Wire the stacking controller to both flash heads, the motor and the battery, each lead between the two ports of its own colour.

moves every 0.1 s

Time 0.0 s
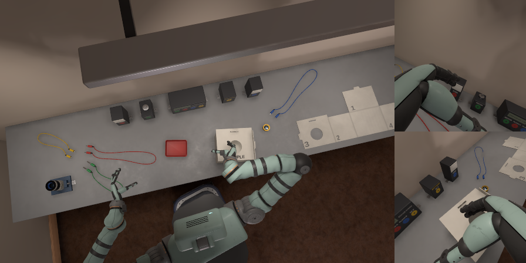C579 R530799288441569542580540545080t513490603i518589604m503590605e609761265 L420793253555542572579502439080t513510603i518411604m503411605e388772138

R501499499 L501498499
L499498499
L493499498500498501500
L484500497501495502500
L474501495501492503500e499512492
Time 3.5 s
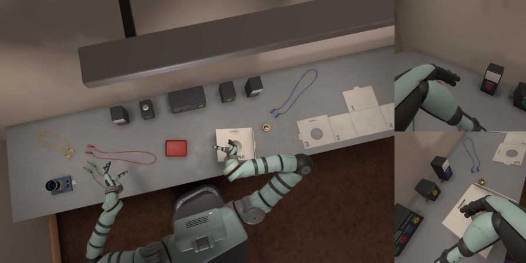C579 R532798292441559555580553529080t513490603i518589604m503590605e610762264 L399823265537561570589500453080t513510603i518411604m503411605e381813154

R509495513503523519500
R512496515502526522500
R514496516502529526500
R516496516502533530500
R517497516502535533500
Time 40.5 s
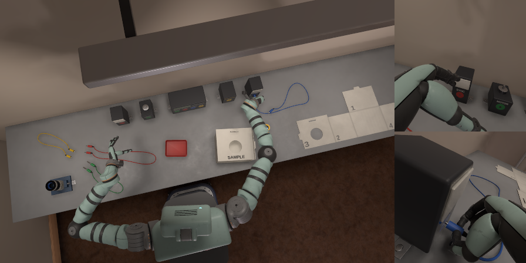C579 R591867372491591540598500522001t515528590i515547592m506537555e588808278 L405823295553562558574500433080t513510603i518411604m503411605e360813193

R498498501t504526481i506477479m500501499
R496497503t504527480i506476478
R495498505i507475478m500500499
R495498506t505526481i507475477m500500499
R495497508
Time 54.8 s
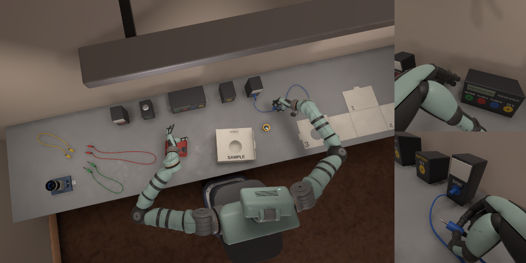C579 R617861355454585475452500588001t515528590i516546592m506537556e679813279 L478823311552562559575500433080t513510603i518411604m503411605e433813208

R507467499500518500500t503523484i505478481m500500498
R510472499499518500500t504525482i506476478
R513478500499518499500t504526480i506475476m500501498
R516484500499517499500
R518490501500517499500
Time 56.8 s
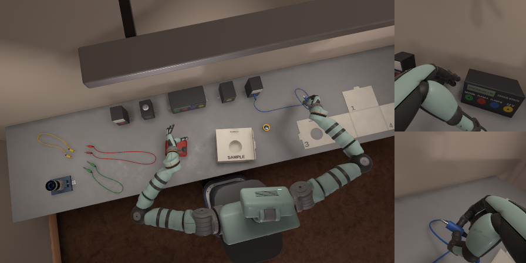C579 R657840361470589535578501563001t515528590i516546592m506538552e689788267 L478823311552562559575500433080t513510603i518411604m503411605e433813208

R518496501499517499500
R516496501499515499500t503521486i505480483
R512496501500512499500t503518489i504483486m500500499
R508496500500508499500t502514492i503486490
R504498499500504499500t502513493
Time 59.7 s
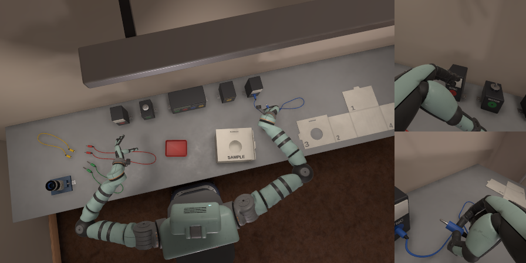C579 R601838348484590541593500537002t515527590i516546592m506538552e622790255 L413823297552562559575500433080t513510603i518411604m503411605e368813194

B502570500
B501571500
B501571500
B501570500
B501569500
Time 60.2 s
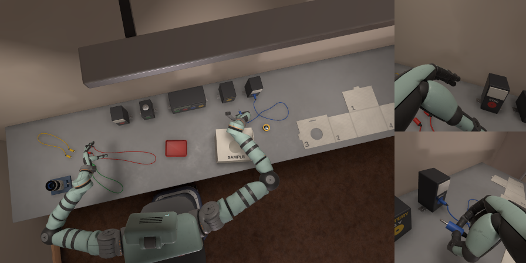C579 R562838339484590541593499537002t515527590i516546592m506538552e583790247 L374823289553562559575500433080t513510603i518411604m503411605e329813186

B501567500
B501565500
B501562500
B501558500
B501554501
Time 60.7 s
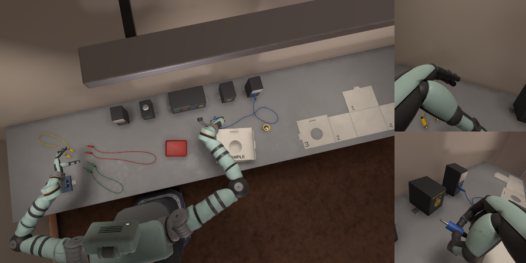C579 R524838331485590541593499537002t515527590i516546592m506538552e548790240 L336823280553562559575500433080t513510603i518411604m503411605e294813178

B501550501
B501544500
B501539500
B500534500
B500529500
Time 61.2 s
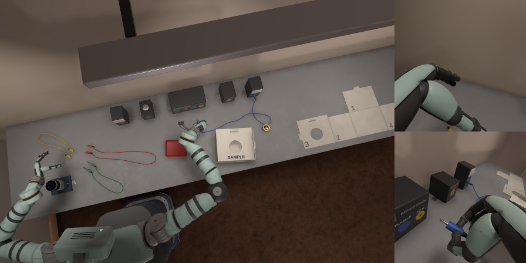C579 R502838327484590541593499537002t515527590i516546592m506538552e525790235 L313823276553562559575500433080t513510603i518411604m503411605e271813173

B501522500
B501516500
B500510500
hold
hold
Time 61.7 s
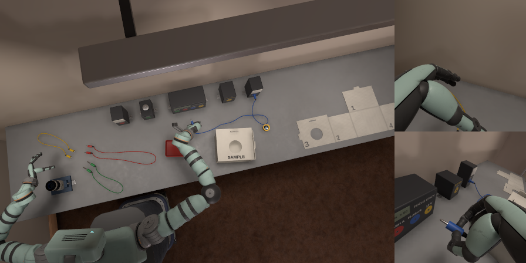C579 R496838325484590541593499537002t515527590i516546592m506538552e517790233 L307823274553562559575500433080t513510603i518411604m503411605e263813172

hold
hold
hold
hold
hold
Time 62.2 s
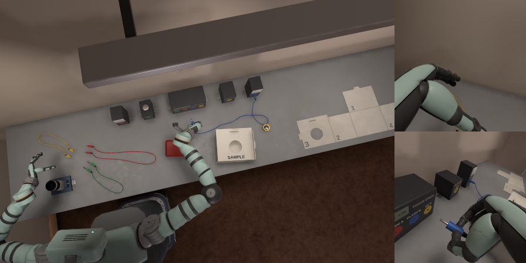C579 R496838326484590541593499537002t515527590i516546592m506538552e517790233 L308823274552562559575500433080t513510603i518411604m503411605e263813172

hold
hold
hold
hold
R501504501498502500500
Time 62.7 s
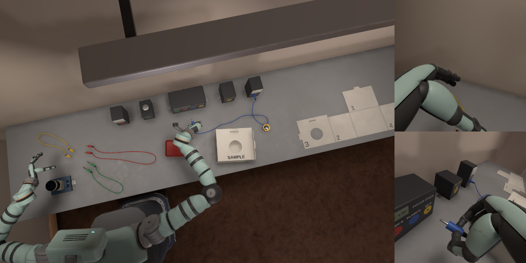C579 R497839326484590541593500536002t515527590i516546592m506538552e517790233 L308823274552562559575500433080t513510603i518411604m503411605e263813172

R503510503496504499500
R504516506495506498500
R506521509493508498500
R507523509492509498500
R506522508493509498500t501515492i503485489m500500501
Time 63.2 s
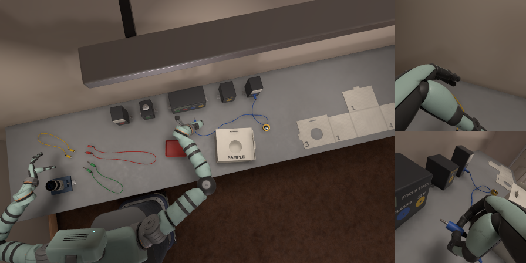C579 R500849329491594532597501525002t515527590i516546592m506538552e512798242 L308823274552562559575500433080t513510603i518411604m503411605e263813172

R505518506494507498500t502518490i504483487
R504512504496504498500t502520487i504481484
R502505501498502499500t502520488
Rt502516491i504484488m500500499
R500498499t502513493i503486490
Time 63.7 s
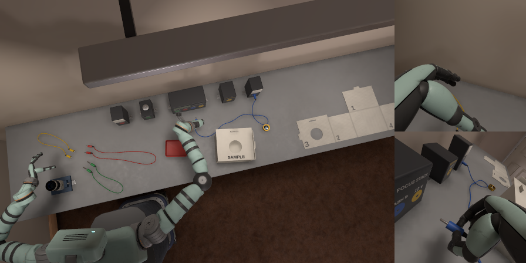C579 R502855332495597525598500517001t514528590i516546592m506538553e507803246 L308823274552562559575500433080t513510603i518411604m503411605e263813172

hold
hold
hold
hold
hold
R499502503
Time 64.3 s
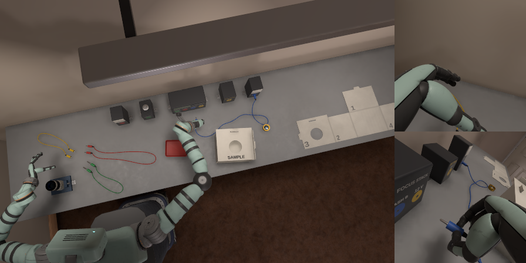C579 R502855332496597526598500517002t514527590i515546592m506538552e507803246 L308823274552562559575500433080t513510603i518411604m503411605e263813172

R498506508
R497510512501501500500
R496514516
R495516519t502515492i504485489m500500501
R495515520t502518490i504483487
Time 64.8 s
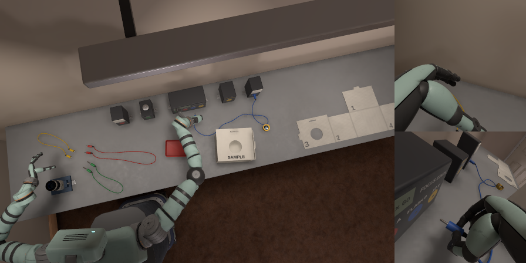C579 R500863341496596526599500517002t514527590i515546592m506538552e499809253 L308823274552562559575500433080t513510603i518411604m503411605e263813172

R496511518t503520487i505481484
R496508515t503523485i505479481
R497504510t504525483i506477479
R498500506t504527480i506476476
Rt504524484i506478480m500500499
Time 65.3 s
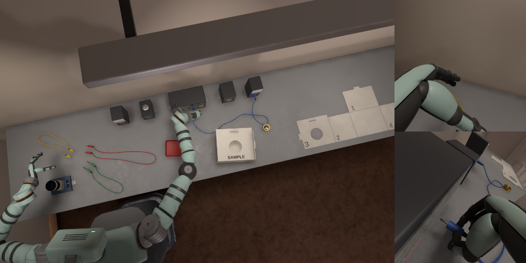C579 R498867348496596526599500517001t514528590i516546592m506538553e489812259 L308823274552562559575500433080t513510603i518411604m503411605e263813171

Rt503520488i505480484m500501498
R500499499t502516491i504484488
Rt501513493i503486490
Rm500500501
hold
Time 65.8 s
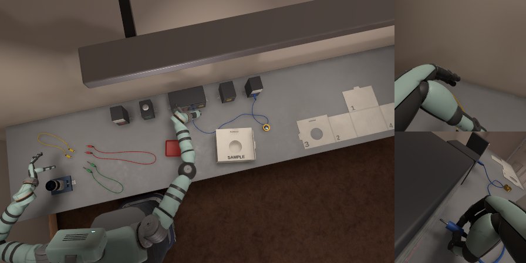C579 R498867348496596526599500517002t514528591i516546593m506539551e489813259 L308823274552562559575500433080t513510603i518411604m503411605e263813171

R500498499
R500498500
R499498502
R498498504
hold
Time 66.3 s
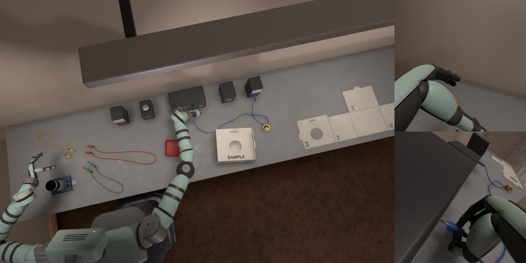C579 R498867349496596526599500517002t513528590i516546593m506539552e486813260 L308823274552562559575500433080t513510603i518411604m503411605e263813171

Rt503515492i503485489
Rt504518490i504483486m500499501
Rt504520488i504481484
Rt505522485i505479481
Rt505525483i506477479
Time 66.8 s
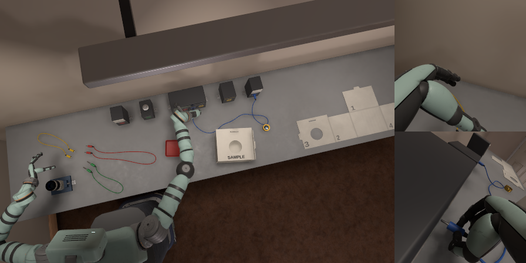C579 R498867349496596526599500517001t513528590i516546592m506538553e486813260 L308823274552562559575500433080t513510603i518411604m503411605e263813172

Rt506527481i507476476
hold
hold
R501499498
R503498494
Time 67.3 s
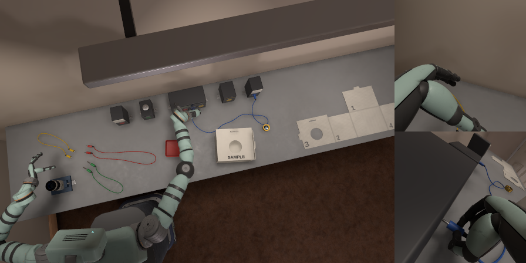C579 R497867350496596527599500517001t514528590i515546592m506538553e486813260 L308823274552562559575500433080t513510603i518411604m503411605e263813171

R504498490
R502498491t504525482i506476478
R501498494t503521486i505479482m500501499
R500498499t502518489i504482486m500501498
R499498503t502514492i503486489
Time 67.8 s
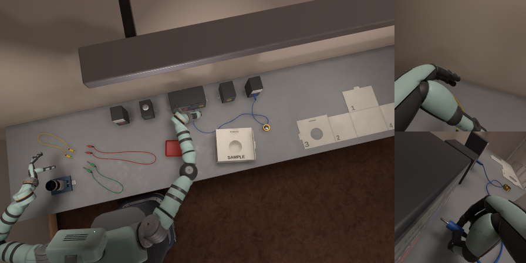C579 R498867347496596527599500517001t514528591i516546592m506538552e490813258 L308823274552562559575500433080t513510603i518411604m503411605e263813171

Rt502513493i503486490
Rm500500501
hold
hold
hold
hold
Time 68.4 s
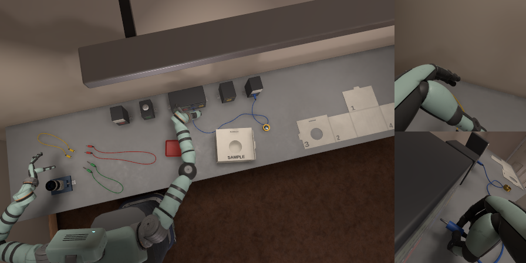C579 R498867348496596526599500517002t515527591i516546592m506539552e489813259 L308823274552562559575500433080t513510603i518411604m503411605e263813171

R499500500
R499501501
R500500503
R499498504
hold
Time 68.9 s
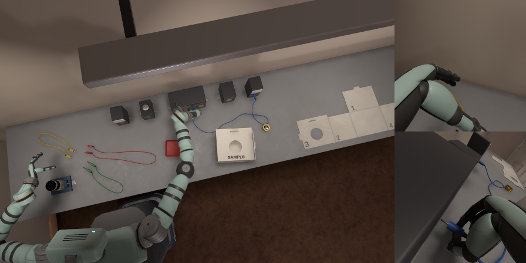C579 R498868349496596526599500516002t514528590i515546592m506539552e486813260 L308823274552562559575500433080t513510603i518411604m503411605e263813172

Rt502515492i503485489m500499500
Rt503518490i504483487
Rt504520487i505481484
R499498500t504523485i505479481
Rt505525483i506477479
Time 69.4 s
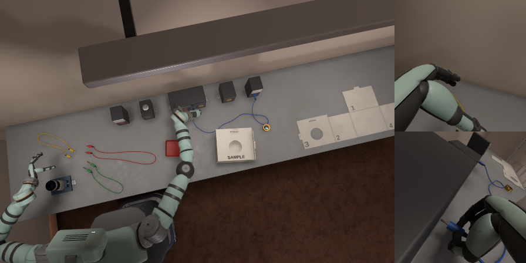C579 R498868349496596526599500516001t514528590i515546592m506538552e486813260 L308823274552562559575500433080t513510603i518411604m503411605e263813172

Rt505527480i507476476
hold
hold
R501498495
R502497490
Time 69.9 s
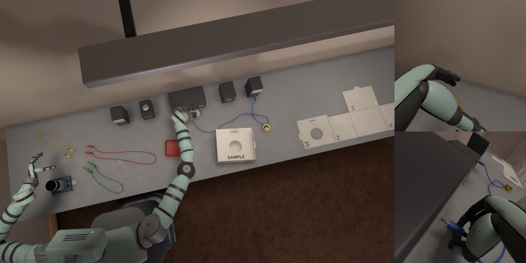C579 R498868349496596526599500517001t514528590i515546592m506538552e487813260 L308823274552562559575500433080t513510603i518411604m503411605e263813172

R502498491t504525482i506476478
R502498494t503521486i505479482m500501499
R500498499t503517489i504482486
R499498502t502513493i503485490
R499498502i503486490
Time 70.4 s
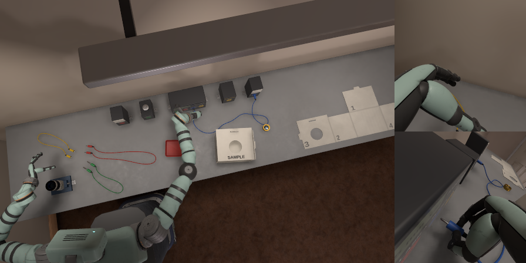C579 R499868348496596526599500517002t515528591i516546593m506539551e489813258 L308823274552562559575500433080t513510603i518411604m503411605e263813171

Rm500500501
hold
hold
hold
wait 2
R498496500
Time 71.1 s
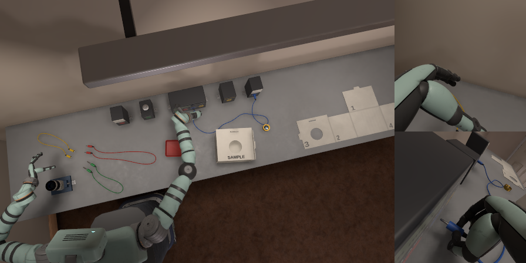C579 R499868348496596526599500517002t515527591i516546592m506539552e489813259 L308823274552562559575500433080t513510603i518411604m503411605e263813171

R496495501
R497496502
R498497503
R499498502
hold
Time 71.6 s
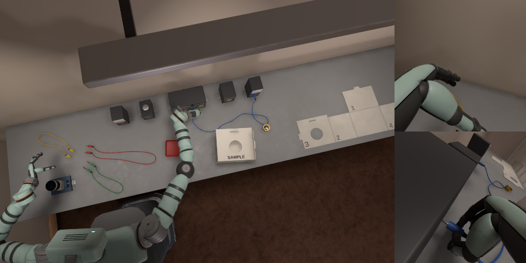C579 R497867350496596526599500517002t514527591i516546592m506539552e486813260 L308823274552562559575500433080t513510603i518411604m503411605e263813171

hold
hold
R500498499
hold
hold
R500498499
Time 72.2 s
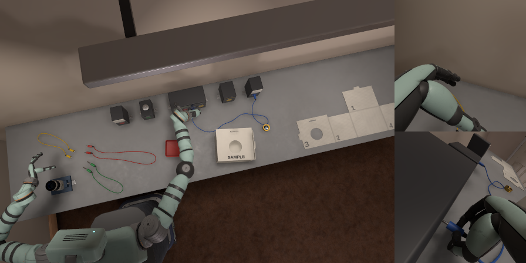C579 R497867350496596526599500517002t514527591i516546592m506539552e486813260 L308823274552562559575500433080t513510603i518411604m503411605e263813171

R499498501
R497498504
R495498506t503517491i504484488m500499500
R494498507t504519489i504482486
R495498507t504521487i505480483
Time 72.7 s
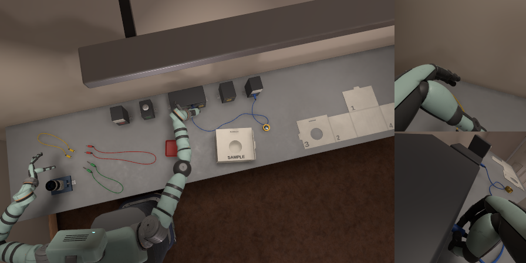C579 R497866352496596526599500516001t513528590i515546592m506538552e482813262 L308822274552562559575500433080t513510603i518411604m503411605e263813172

R495499507t505523484i506478480
R495499506t507525482i507476477
Rt507526481
Ri507475476
hold
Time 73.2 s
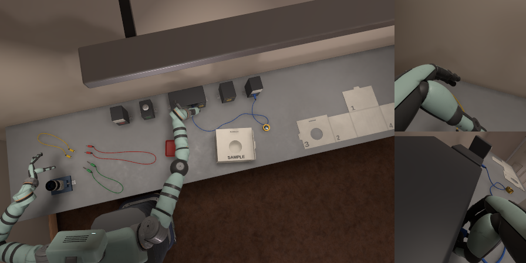C579 R497866353496596526599499516001t511529590i515547593m506538552e478813264 L308822274552562559575500433080t513510603i518411604m503411605e263813172

R496499503501500501500
R497498501505500501500
R499498498508500502500
R500497495510499503500
R501497494510499502500e522498489
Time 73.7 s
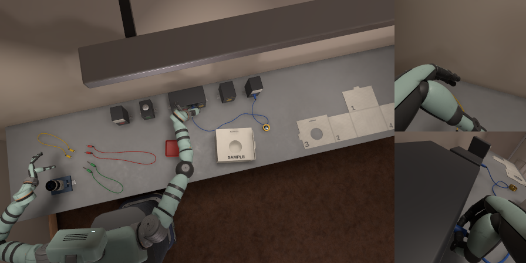C579 R496867353494593537599500516000t512529590i515547593m506538552e487814260 L308823275552562559575500433080t513510603i518411604m503411605e263813172

R501497495506500501500e512497494
R500496496502500501500e503500499
hold
hold
Rt505521487i505479483
Rt502508496i502492495
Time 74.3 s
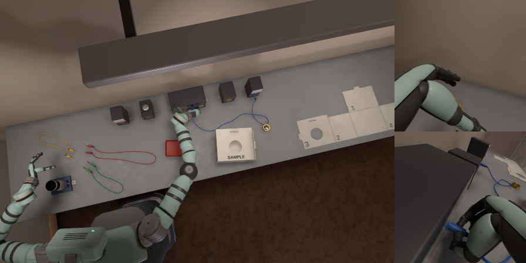C579 R496867353492591541599501516001t512529590i515546593m506538552e490813258 L308823275552562559575500433080t513510603i518411604m503411605e263813171

R500497497t500499500i500501500
Rt500499500
R500499498500498500500t500498500i499502500
R501501498499497499500t500498499i499502499
R501501498499497499500t500495499i499507499m500500502
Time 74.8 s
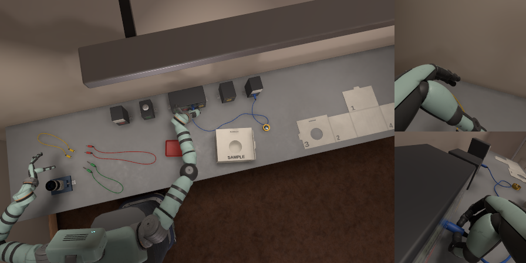C579 R497867353492591541598501518004t513527591i515549593m506538552e491813258 L308823274552562559575500433080t513510603i518411604m503411605e263813171

R501500498500497500500t500491499i498510498m500499505
R501499498500498500500t501493500i499507499m500498506
R500498498t502499500m500499506
Rt501502501m499500505
Ri500499500
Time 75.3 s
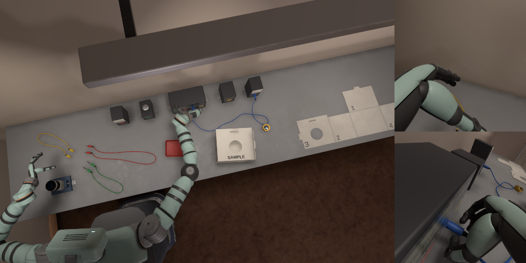C579 R497867352491591540598500522014t514520590i514558592m506536560e492813257 L308823274552562559575500433080t513510603i518411604m503411605e263813171

Rt500499501i500502500m500501502
Rt500499500
Rm500500501
hold
R500498498
R500496497
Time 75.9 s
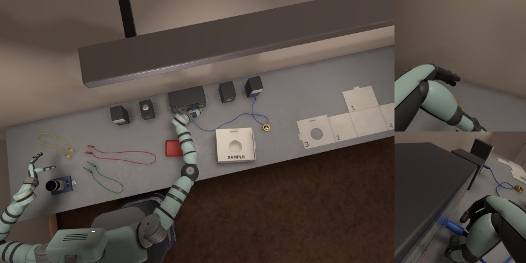C579 R497867352491591540598500522015t514520591i514559592m505537562e492813257 L308823274552562559575500433080t513510603i518411604m503411605e263813171

R501493495
R502488491
R503484486
R502481480500499500500
R499481475500498500500
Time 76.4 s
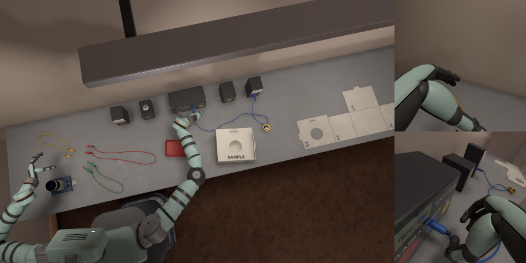C579 R498861346491591540598500522015t514520591i514559592m505536562e500809252 L308823274552562559575500433080t513510603i518411604m503411605e263813171

R491484473500497501500
R481488474500495501500
R469492477500492501500
R459496480500490501500
R454498482500489501500e499498501
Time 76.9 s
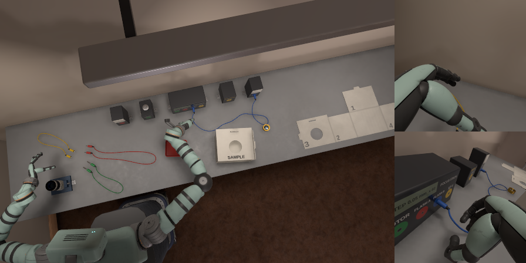C579 R482856332485591539593500535015t514520591i514559592m505536562e508805245 L308823274552562559575500433080t513510603i518411604m503411605e263813172

R452498483501488501500
R452498482501488502500
R452499482500489502500
R452499483500489502500
R452499483501488501500
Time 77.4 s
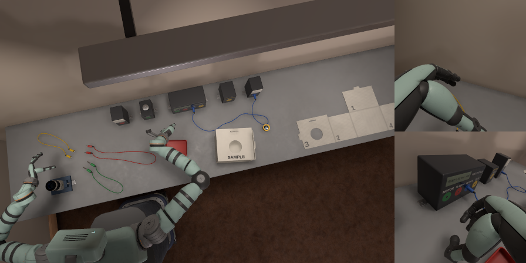C579 R455856323474590536584502555015t514520591i514559592m505536562e505807248 L308823274552562559575500433080t513510603i518411604m503411605e263813172

R452499483501488501500
R453498483501489502500e485508512
R453498482501489502500e483507513
R453498482501489501500
R453499483500488501500
